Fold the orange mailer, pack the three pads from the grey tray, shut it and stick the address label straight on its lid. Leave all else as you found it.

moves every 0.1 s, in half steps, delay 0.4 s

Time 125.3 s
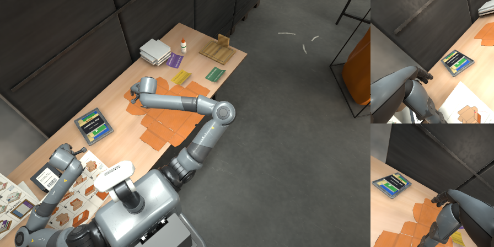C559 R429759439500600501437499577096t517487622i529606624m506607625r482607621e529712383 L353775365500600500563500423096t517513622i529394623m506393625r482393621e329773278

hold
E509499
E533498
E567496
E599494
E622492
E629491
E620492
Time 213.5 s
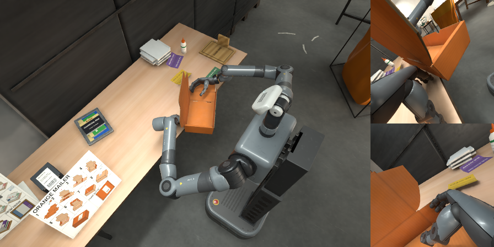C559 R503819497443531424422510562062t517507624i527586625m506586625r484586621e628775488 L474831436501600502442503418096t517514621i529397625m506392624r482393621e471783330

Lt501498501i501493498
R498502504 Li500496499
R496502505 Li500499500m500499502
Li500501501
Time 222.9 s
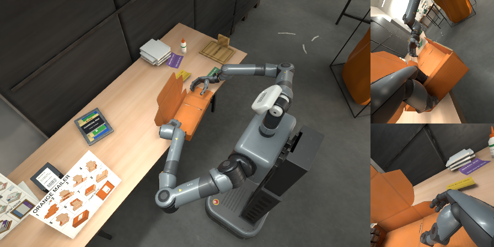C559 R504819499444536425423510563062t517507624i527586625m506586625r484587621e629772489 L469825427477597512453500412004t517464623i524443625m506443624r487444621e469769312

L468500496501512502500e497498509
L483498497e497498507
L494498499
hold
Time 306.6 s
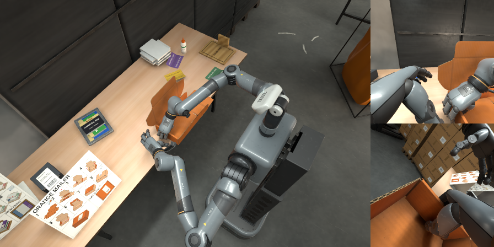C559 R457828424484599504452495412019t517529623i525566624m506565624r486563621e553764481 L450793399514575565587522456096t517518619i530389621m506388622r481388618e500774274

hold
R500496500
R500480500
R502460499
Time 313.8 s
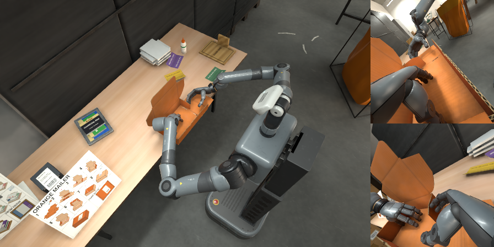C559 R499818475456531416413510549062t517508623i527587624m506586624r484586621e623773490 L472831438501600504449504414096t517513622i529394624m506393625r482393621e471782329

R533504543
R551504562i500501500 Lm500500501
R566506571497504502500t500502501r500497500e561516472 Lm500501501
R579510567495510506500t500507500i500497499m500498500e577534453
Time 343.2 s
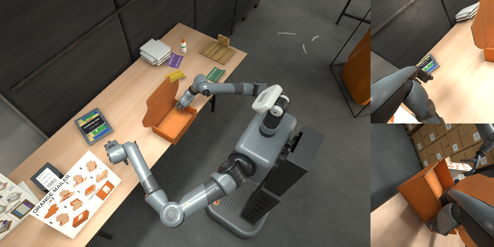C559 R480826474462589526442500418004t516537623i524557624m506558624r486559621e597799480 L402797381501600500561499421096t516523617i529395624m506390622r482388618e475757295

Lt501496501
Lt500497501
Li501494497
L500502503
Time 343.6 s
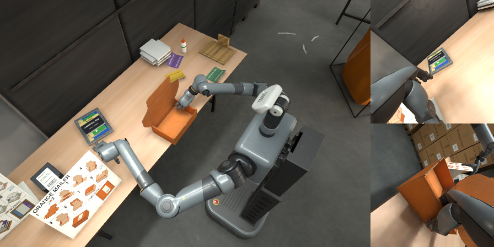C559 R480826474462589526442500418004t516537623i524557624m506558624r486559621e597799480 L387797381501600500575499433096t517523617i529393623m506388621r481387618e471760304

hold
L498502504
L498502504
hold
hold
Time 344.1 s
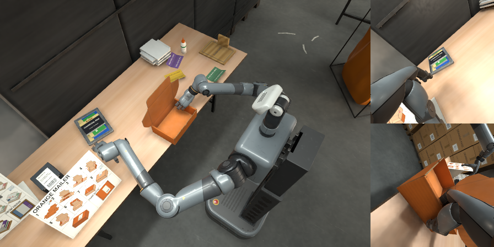C559 R480826474462589526442500418004t516537623i524557624m506558624r486559621e597799480 L387797381501600499575499434096t517519618i529391622m506387622r481387618e470760305

hold
B507500498
B518500495
L495504503500500500500 B530500491
R493506507 B541499487
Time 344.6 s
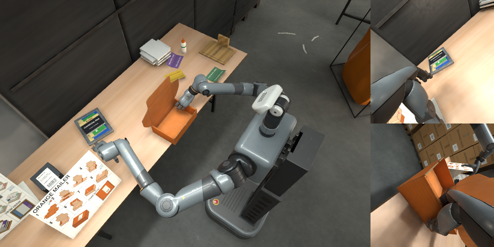C559 R480826474462589526442500418004t516537623i524557624m506558624r486559621e597799480 L387797382501600499575499434096t517519618i529390622m506387622r481387618e470761305

B550499483
B557499483
L498502504 B560499484
B561499483
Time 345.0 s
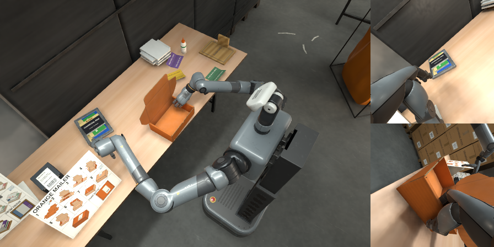C559 R475826481463589527441500419004t516537623i524557624m506558624r486559621e592799484 L380797389500600500574500433096t517519618i529390622m506387622r481387618e464761310

B559499483
B554499484
B546499486
B537499490
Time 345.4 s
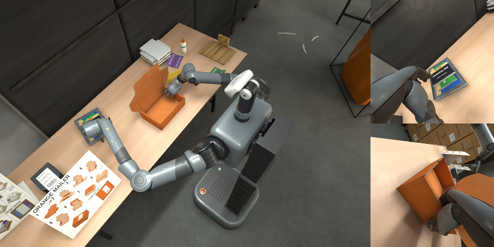C559 R460826502464589529437500423004t516537623i524557624m506558624r486559621e579799498 L361797415500600500570499429096t517519618i529390622m506387622r481387618e442761330

B525500495
B512500499
Rt504517494i499488495r500498500
hold
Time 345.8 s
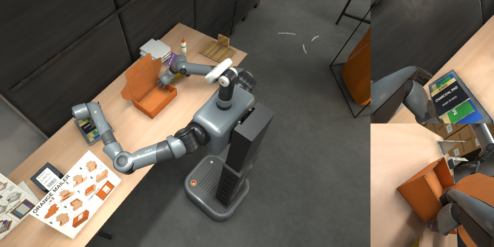C559 R450826519466589530433500425004t516537623i524557624m506558624r486559621e567799512 L347798437501600499567499426096t517519618i529390622m506387622r481387618e421761352

hold
hold
hold
hold
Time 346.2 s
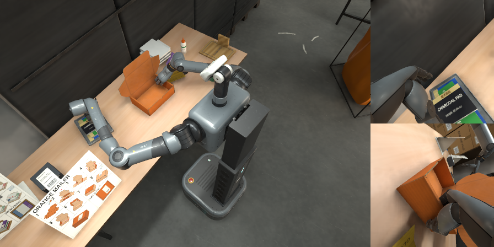C559 R446826524466589531433500426004t516537623i524557624m506558624r486559621e563799516 L342797443501600499566499425096t517519618i529390622m506387622r481387618e416761357

L500500500
hold
hold
R500500500500500500500
Rr500497499
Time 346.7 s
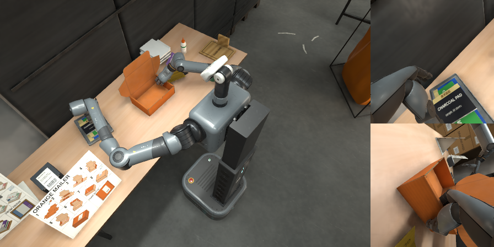C559 R446826524466589531433500426004t517537623i524557624m506558624r486559621e563799516 L343797443500600500566499425096t517519618i529390622m506387622r481387618e416761357

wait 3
Rt502512496i499491497m500498499r500498499
Rt501504499i500497499m500499500r500499500
Rt500499500i500501500m500501500r500501500
Rt500499500i500501500m500501500r500502500
R500502503t500498500i500502500m500502500r500502500
Rt500498500i500502500m500503500r500503500
Rt500493500i501506500m500507500r499506500
Rt500489500i501512499m500511500r499509500
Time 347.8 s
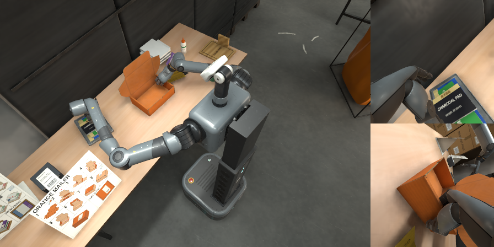C559 R446826524466589531433500426007t516535624i525558625m506559624r486559621e563799516 L343797443501600500566499425096t517519618i529390622m506387622r481387618e416761357

Ri501510500m500508500r499508500
hold
hold
hold
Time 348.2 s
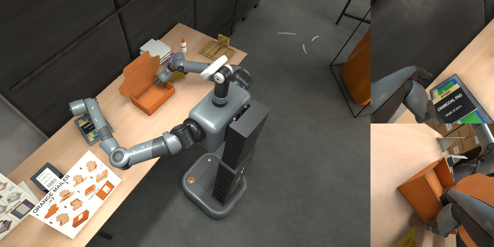C559 R446826524466589531433500426016t516531624i525563625m506564624r486564621e563799516 L343797444501600499566499425096t517519618i530390622m506387622r481387618e416761357

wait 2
R501496499
R501480499
R501462499
R501444499
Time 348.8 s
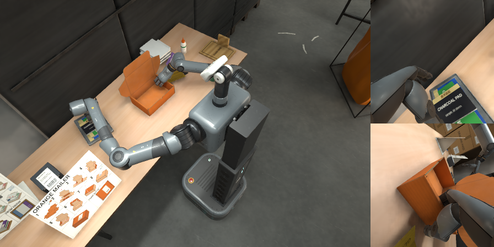C559 R446826524466589531433500426031t516523624i526571625m506571624r485571621e563799516 L343797443501600499566499425096t517519618i530390622m506387622r481387618e416761357

R501434499
R504426502
R511430506496504498500t501497500i500503500m500503500r500503500
R528450526489512494500
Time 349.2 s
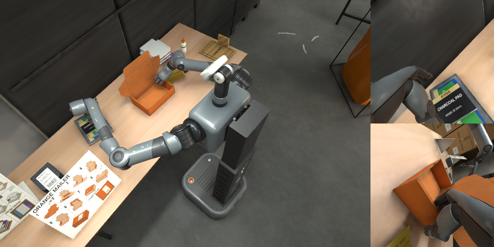C559 R446820524466589531433500426031t516523624i526571625m506571624r485571621e563797517 L343797444501600499566499425096t517519618i530390622m506387622r481387618e416761357

R547470546482520489500
R556484557478524487500t500495500i500504500m500505500r500505500
R558492558478526487500t500497500i500502500m500503500r500503500
R555496561479526486500t500493500i501506500m500506500r499506500
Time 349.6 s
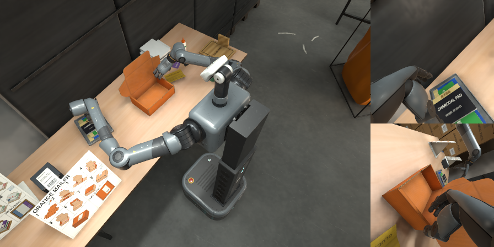C559 R448806525467590530431499428034t517522624i526572625m506572624r485572621e561793520 L342797443501600500566499425096t517519618i530390622m506387622r481387618e416761357

R549500566479524486500t500497500i500502500m500502500r500502500
R543502575478524487500t500493500i501507500m500507500r499507500
R538506579478524487500t500498500i500502500m500502500r500502500
R533508575481522488500t500493500i501507500m500507500r499507500
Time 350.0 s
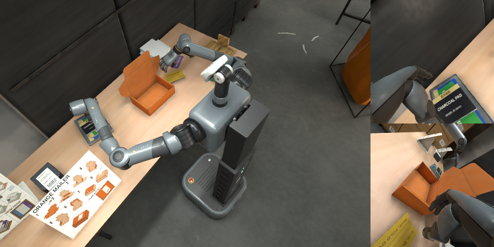C559 R461803537480596520419495442042t517518624i526576625m506576624r485577621e567789522 L343797444501600500566499425096t517519618i530389622m506387622r481387618e416761357

R528508567485520489500t500498500i500502500m500502500r500502500
R520506549490514492500t500495500i500505500m500505500r500505500
R513504529493508495500
R506502513497504497500t500497500
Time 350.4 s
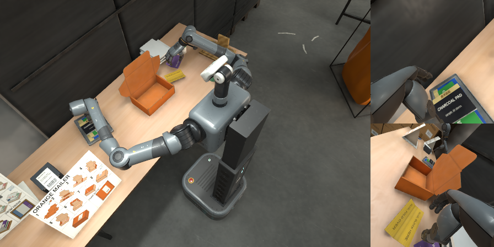C559 R470803552492599506409495458053t517512624i527581625m506582624r484582621e570786524 L343797444501600500566499425096t517519618i530389622m506387622r481387618e416761357

hold
hold
hold
hold
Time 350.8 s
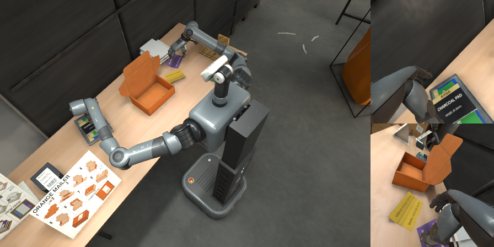C559 R474805561497600499406497466062t517508624i527586625m506586624r484586621e568783525 L343797444501600499566499425096t517519618i530389621m506387622r481387618e416761357

hold
R500498497
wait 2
R500502497 Li500497498
R493514490501500501500t500499500i500501500m500501500
R483530478505500503500t500498500i500502500m500502500r500502500
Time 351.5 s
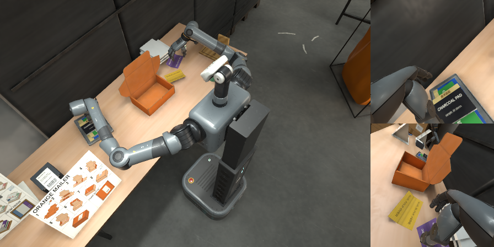C559 R474805561497600499406497467064t517507624i527587625m506587624r484587621e568783525 L343797443501600499566499425096t517519618i530389621m506387622r481387618e416761357

R472550463510500505500
R464566454514500506500
R466570456514500506500t500499500i500501500
R471568462511500506500
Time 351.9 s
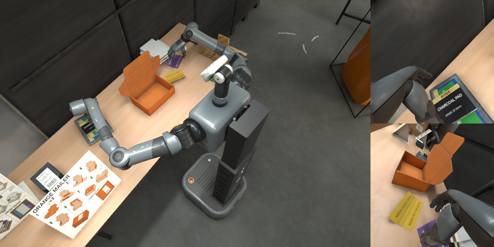C559 R473807560497600500406497467064t517506624i527587625m506587624r484587621e568784525 L343797444501600499566499425096t517519618i530390622m506387622r481387618e416761357

R483560475
R495548491
R500536500
R501526499
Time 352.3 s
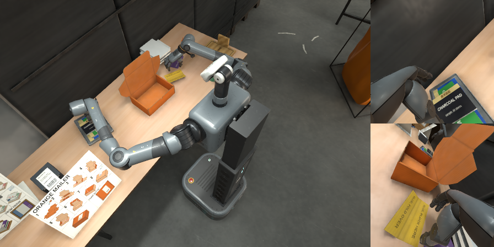C559 R466820551493599509406496467067t517505624i527589625m506589624r484589621e570791521 L343797443501600499566499425096t517519618i530390622m506387622r481387618e416761357

R501514499
hold
hold
Rt502501500
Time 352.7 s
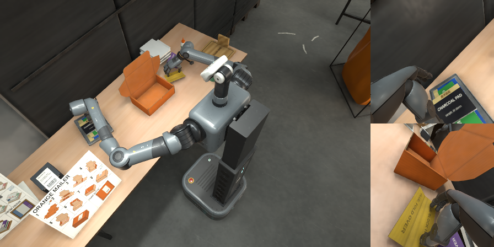C559 R464829549491599511406496467068t517504624i527589625m506589624r484589621e570795518 L343797443501600500566499425096t517519618i530390622m506387622r481387618e416761357

R503512503t503501500
R503510503500500500500
R503508503501498499500
R507506499500492500500t503501501
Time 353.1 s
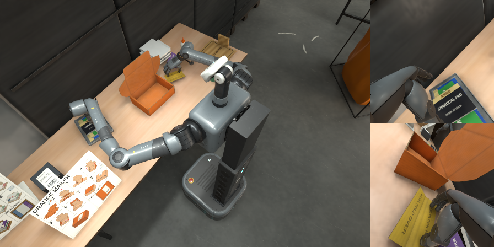C559 R464830549492599512406497467069t515503623i527589625m506589624r484589621e570795517 L343797443500600500566499425096t517519618i530390622m506387622r481387618e416761357

R512506495497488500500
R514506495497486500500
R516508494499484501500
R517508495499484501500
R517508495497484500500t502498500
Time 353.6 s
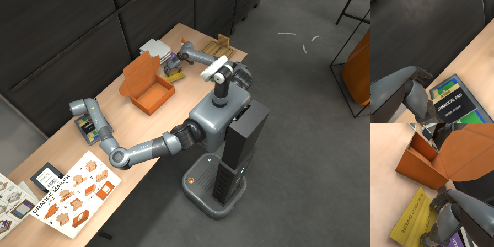C559 R464830549493599513406498465068t517504623i527589625m506589624r484589621e570795518 L343797443501600500566499425096t517519618i530390622m506387622r481387618e416761357

R516508497497484500500t502497500
R516508497499484501500
R517508495499484501500
R516508494497484500500t501497499
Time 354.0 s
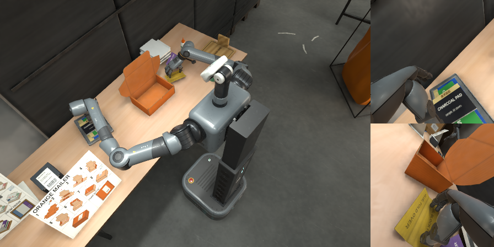C559 R467829547491599512411498454066t517506624i527589625m506589624r484589621e571794518 L343797443501600500566499425096t517519618i530390622m506387622r481387618e416761357

R514508495497484500500
R516506497499484501500
R516506497499484501500
R514506495499484499500
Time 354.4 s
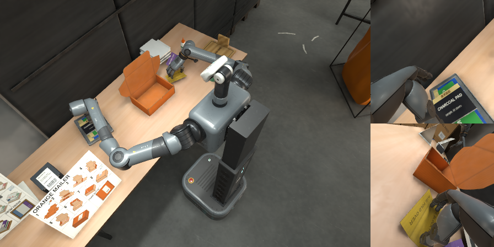C559 R470830546490599511417498444067t517505624i527589625m506589624r484589621e572793519 L343797443501600500566499425096t517519618i530390622m506387622r481387618e416761357

R510506496499490499500t501500501i500499500
hold
hold
Ri500499500
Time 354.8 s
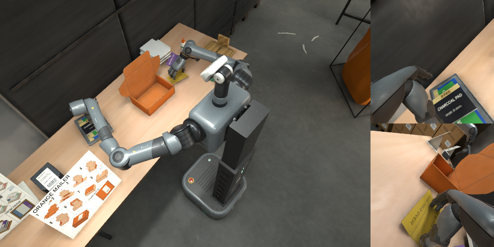C559 R473830545489599509425497434070t517503623i527590625m506589624r484589621e572792519 L343797443501600500566499425096t517519618i530390622m506387622r481387618e416761357

R504506502499498501500
R510506502499492501500t501500500
R515506502497486500500i500499500
R517506501497482500500t501500500
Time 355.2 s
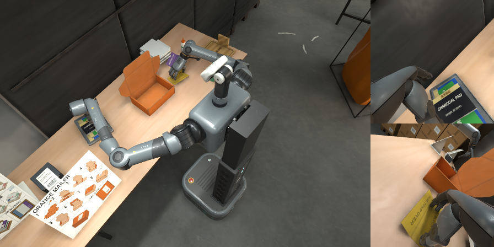C559 R474830544489599509428498431069t517503624i527589625m506589624r484589621e572792519 L343797443501600500566499425096t517519618i530390622m506387622r481387618e416761357

R517506501499482501500
R518506502500482500500
R518506502499482499500
R517506501497482500500t501500500
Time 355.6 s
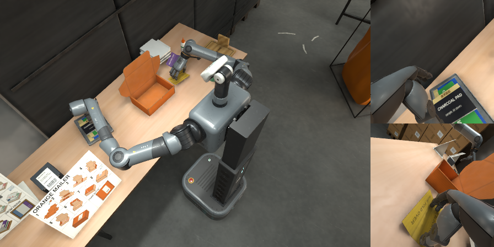C559 R475830544488599508433498426069t517504624i527589625m506589624r484589621e572792520 L343797443501600500566499425096t517519618i530390622m506387622r481387618e416761357

R514504501497484500500
R510492502499490499500t501501500
R506476500t501500500
R501460501500498500500
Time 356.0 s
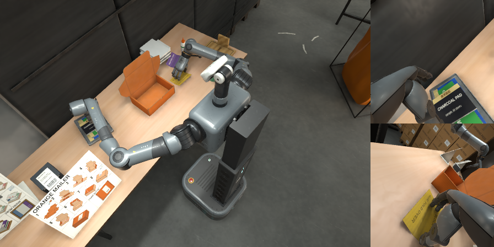C559 R478830544487599506443497418069t517504624i528590624m506589624r484589621e572791520 L343797443501600500566499425096t517519618i530390622m506387622r481387618e416761357

R501456501t499500500
R500462500i500501500
R501470499500502500500t499498500i500503500m500503500r500503500
R510472496499514499500
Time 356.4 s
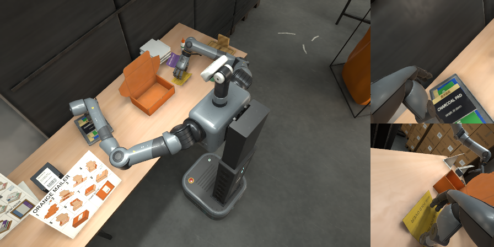C559 R480827544487599505448497414068t518505624i527589625m506589624r484589621e572789521 L343797444501600499566499425096t517519618i530389622m506387622r481387618e416761357

R517468492496526496500t500497500
R526464490496532496500t500497500i500502500m500503500r500503500
R528460489496536496500t500497500i500502500
R528460489495538494500t500496500i500504500m500504500r500504500
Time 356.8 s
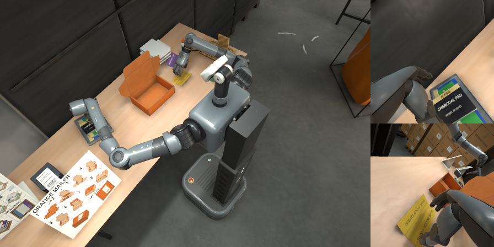C559 R480819544487599505447497415070t517504624i528590625m506590624r484590622e572787523 L342797443501600499566499425096t517519618i530389622m506387622r481387618e416761357

R526460490495536494500i500503500m500502500r500502499
R526462490493536495500t500496500i500504500m500504500r500504499
R526462490493536495500
R528460489495536494500t500496500i500504500m500505500r500505500
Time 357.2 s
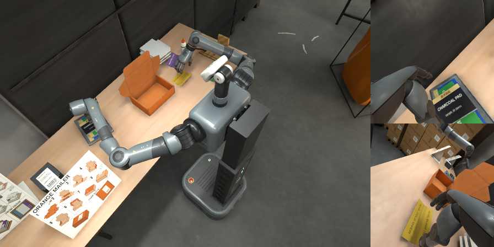C559 R485812542491599505430497429075t517501624i528592625m506593624r483593622e581785521 L343797443501600499566499425096t517519618i530389621m506387622r481387618e416761357

R528460489496536496500m500503500r500503500
R523466490496532496500t500496500i500504500m500504500r500504500
R519474494496524496500
R510486496497514497500
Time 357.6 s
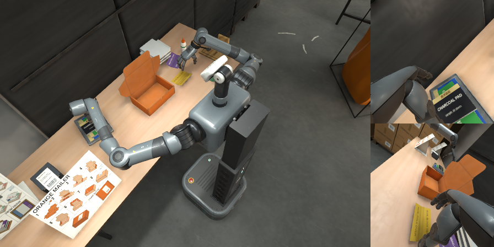C559 R492802540497600502411498454085t516496624i528597625m506597624r483597621e590782519 L343797444501600499566499425096t517519618i530389621m506387622r481387618e416761357

hold
R500500500
hold
L500502500
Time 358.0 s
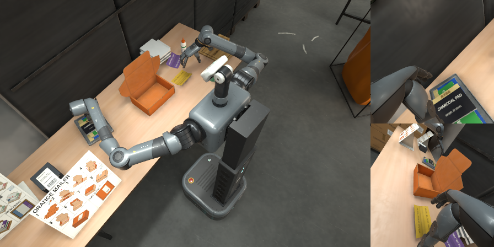C559 R497795538500600500403499474093t516492623i529602625m506602624r482602621e597779517 L343797443501600500566499425096t517519618i530389621m506387622r481387618e416761357

L500514500
L503532500501500501500
L504550502503500503500
L504564502503500503500t500499501i500498499m500501501r500501501
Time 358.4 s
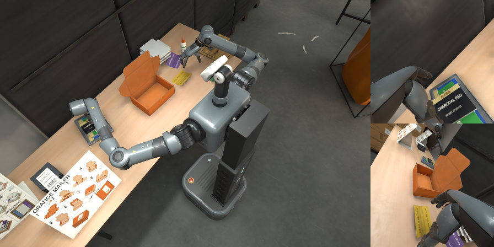C559 R497795538500600499403500475094t516491623i529602625m506602624r482602621e597778516 L343797444501600499566499425096t517519618i530389621m506387622r481387618e416761357

L504572502503500503500
L503572503504500504500i500501500m500502501r500502501
L503562503t500498501i500501500
L503550500i500501500r500502501
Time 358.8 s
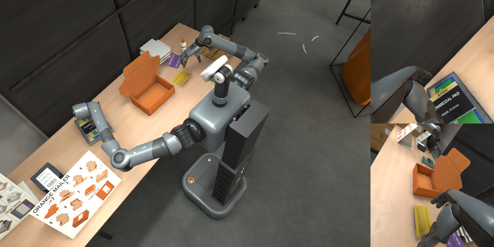C559 R497795538500600499403500475094t516491623i529602625m506602624r482602621e597778516 L343805444499600501566501425096t517519618i530389621m506387622r481387618e417763356

L501536499i500497499
L500526500
L500514500
Li500499499
